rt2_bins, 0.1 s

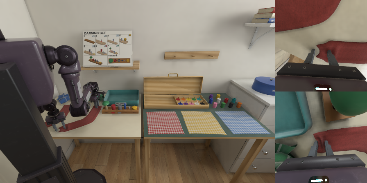R 372 -355 814, 0 0 -100, -82 57 0, 24. L 225 -53 814, 0 0 -100, -5 -100 0, 42. Base. Camera -652 -230 1482, 77 -42 -48, -48 -87 -2

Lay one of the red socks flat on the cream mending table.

0 126 129 128 128 128 128 234 128 126 128 128 128 128 232 128 128 128
